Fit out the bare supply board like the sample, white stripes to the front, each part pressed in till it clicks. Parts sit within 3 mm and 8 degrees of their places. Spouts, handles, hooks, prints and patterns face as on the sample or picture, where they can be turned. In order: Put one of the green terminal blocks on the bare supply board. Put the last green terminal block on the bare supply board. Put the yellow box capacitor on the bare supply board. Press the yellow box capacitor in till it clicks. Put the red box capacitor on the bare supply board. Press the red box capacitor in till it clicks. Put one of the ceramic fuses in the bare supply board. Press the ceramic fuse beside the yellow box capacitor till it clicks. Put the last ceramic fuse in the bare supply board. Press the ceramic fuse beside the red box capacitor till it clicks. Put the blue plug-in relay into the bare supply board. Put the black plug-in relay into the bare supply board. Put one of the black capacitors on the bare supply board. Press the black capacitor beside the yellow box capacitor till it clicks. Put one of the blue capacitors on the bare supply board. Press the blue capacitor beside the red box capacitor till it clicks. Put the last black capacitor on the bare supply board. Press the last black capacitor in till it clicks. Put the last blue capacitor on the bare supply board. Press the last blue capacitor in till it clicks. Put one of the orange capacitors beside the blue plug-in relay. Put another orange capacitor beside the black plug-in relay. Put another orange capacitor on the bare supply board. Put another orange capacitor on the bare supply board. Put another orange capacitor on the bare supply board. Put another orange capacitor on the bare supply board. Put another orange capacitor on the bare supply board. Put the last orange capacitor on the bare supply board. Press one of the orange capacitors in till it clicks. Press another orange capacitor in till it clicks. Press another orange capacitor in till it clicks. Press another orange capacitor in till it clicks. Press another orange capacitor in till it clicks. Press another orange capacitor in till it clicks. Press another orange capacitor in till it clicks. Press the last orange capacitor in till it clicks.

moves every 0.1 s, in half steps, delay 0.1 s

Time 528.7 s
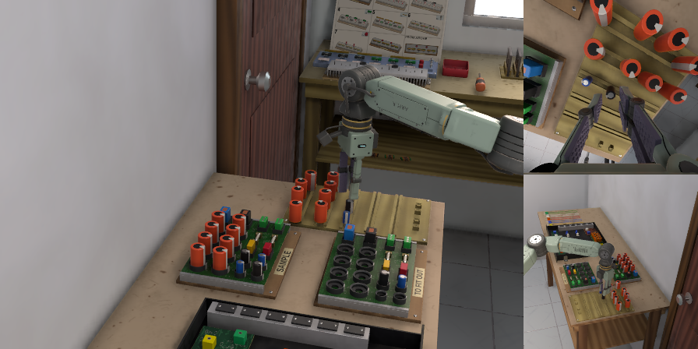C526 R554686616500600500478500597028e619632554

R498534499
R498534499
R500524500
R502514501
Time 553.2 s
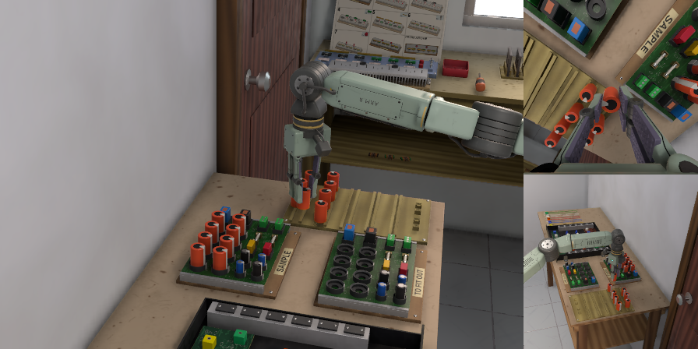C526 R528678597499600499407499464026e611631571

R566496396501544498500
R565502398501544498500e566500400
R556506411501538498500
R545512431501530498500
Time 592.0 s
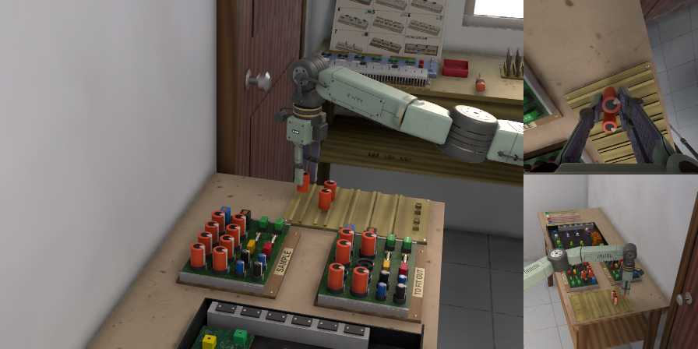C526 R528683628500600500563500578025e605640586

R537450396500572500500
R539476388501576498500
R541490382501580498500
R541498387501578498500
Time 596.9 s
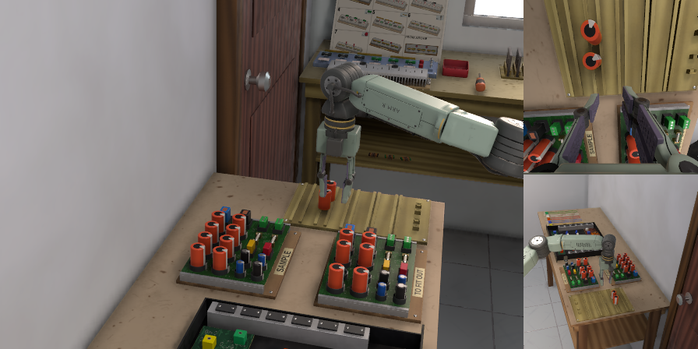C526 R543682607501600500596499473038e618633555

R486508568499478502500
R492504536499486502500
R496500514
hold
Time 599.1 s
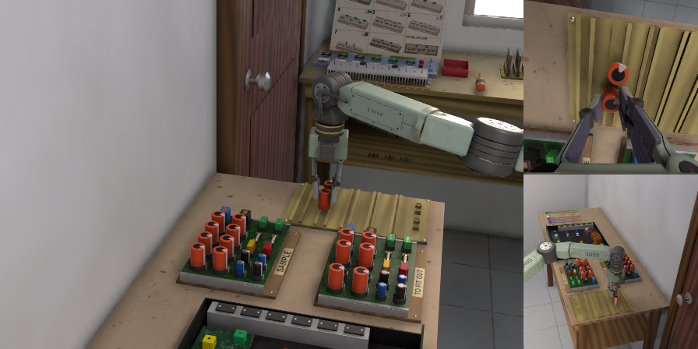C526 R540691621500600500599500487026e611637566

hold
hold
R501496498
R502478492
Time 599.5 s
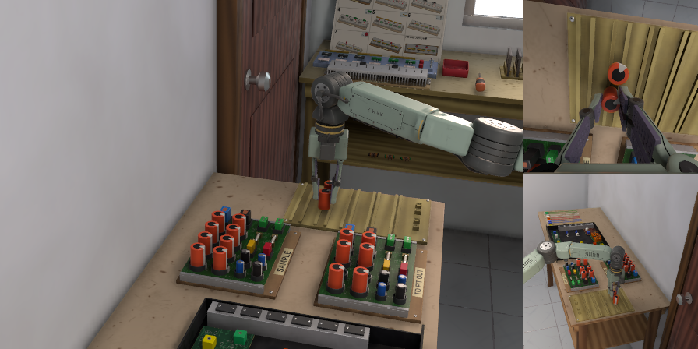C526 R540691621500600500599500487026e611637566

R500456480500504500500
R500432447500510500500
R500422414500516500500
R501438388502522501500
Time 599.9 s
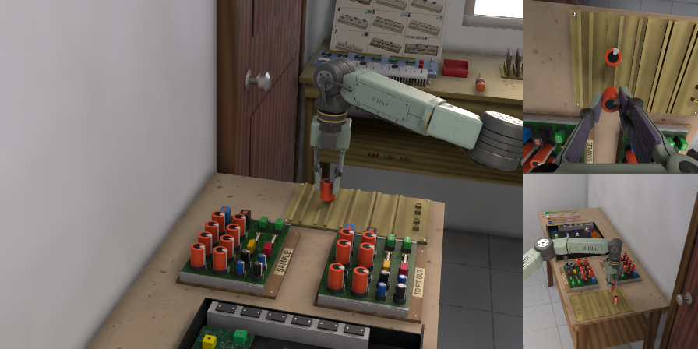C526 R540680612500600500598500482026e613633563

R502464377501526498500
R502488376499526497500
R502496373498526499500
R503500374499526502500
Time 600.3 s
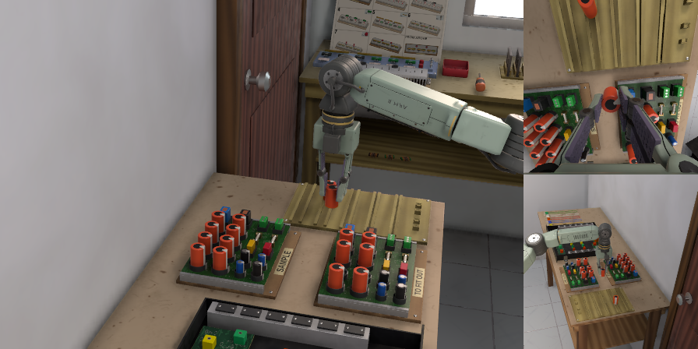C526 R540673586500600501593500464026e621631552

R502500373499526502500
R501500375500524500500
R501504384498524499500
R501514402498520499500
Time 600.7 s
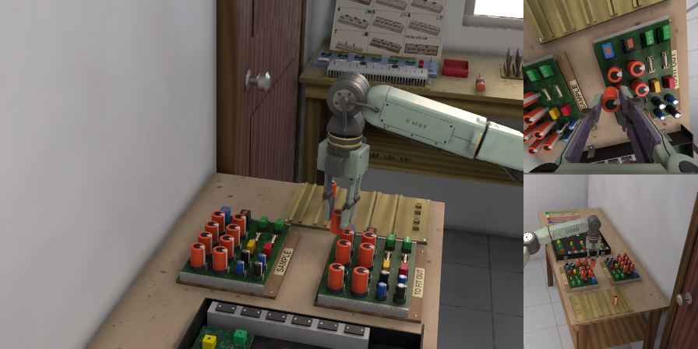C526 R541673559500600501585501447026e627632543

R501524432498514499500
R500536462
R501540489499502502500
R500528500
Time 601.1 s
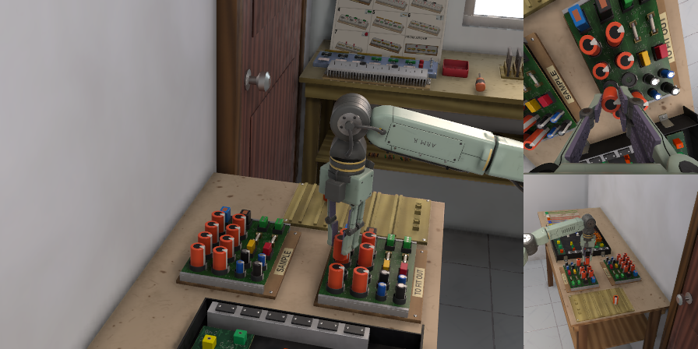C526 R541679546500600500580500440026e629635539

hold
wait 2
R500500500
R500506500500502500500
R500520500
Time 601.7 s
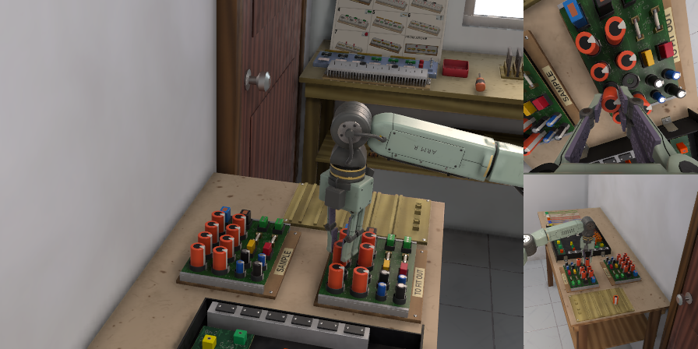C526 R541682546500600500580500439026e630637538

R501528503
R502526501
R500524500
R500526500
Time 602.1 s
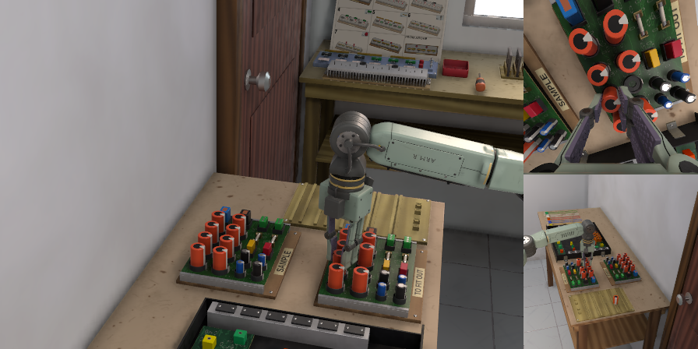C526 R541687546500600500579500439026e630639537

R500520500
R500514500
R500508500
hold
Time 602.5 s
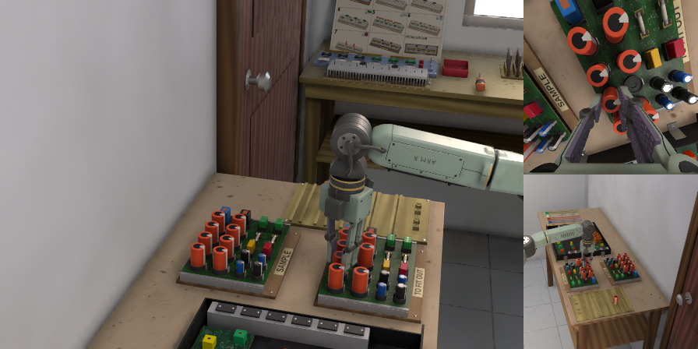C526 R541687546499600500579500439026e630640536

hold
R500508500501500498512
hold
hold
hold
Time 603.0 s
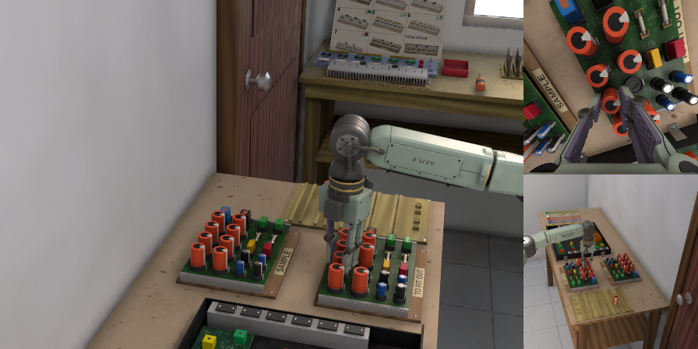C526 R541688546500600500579500439031e630640537

R500496500
R500480500
R499464502
R500458513499490502500
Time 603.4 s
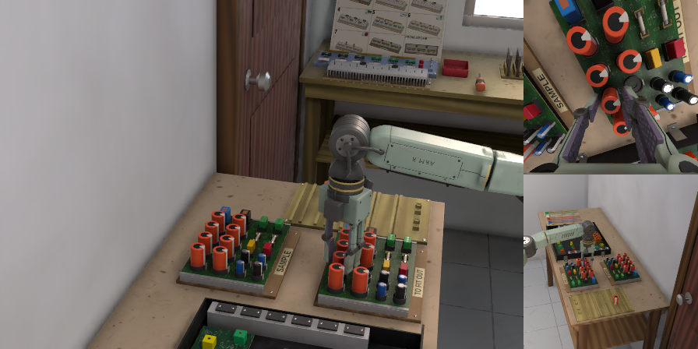C526 R541687546500600500579500439038e630640537

R501468531500476500500
R501482564500454500500
R501494593500432500500
R503500614500416500500
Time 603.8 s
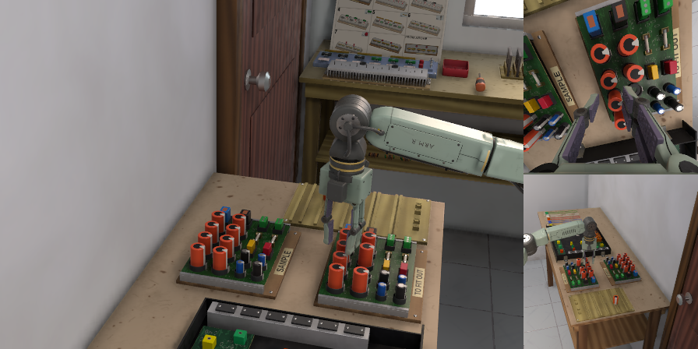C526 R541680553500600500589500455038e629636539

R505500619501410498500
R504500621501410498500
R504502625500406500500
R504504625500406500500
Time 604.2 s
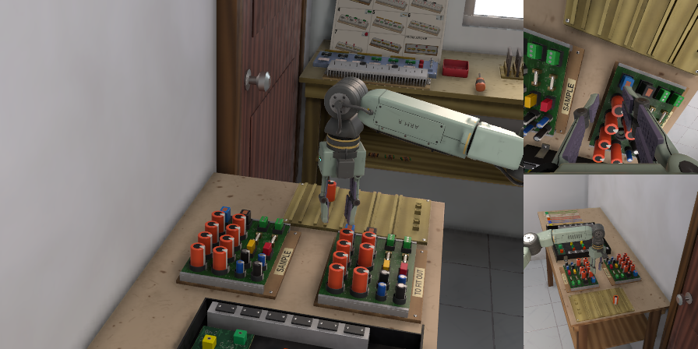C526 R542680579500600500599500517038e625633545

R504506625502406501500
R502510624502406501500
R502510620502408501500
R503510618500410500500
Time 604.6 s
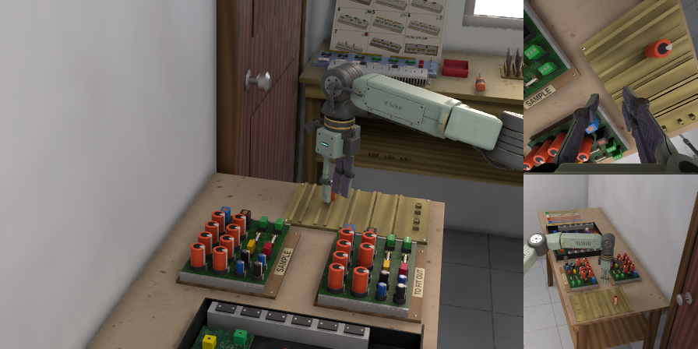C526 R543681605500600500565501576038e618630557

R504508605500418500500
R503506579502438501500
R501504549502460501500
R499500522
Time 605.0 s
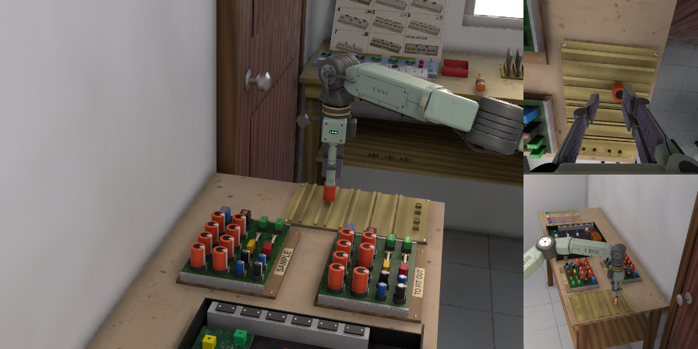C526 R543683628500600499511501599038e612628570

R499500506500494500500
hold
hold
R500506500502502501500
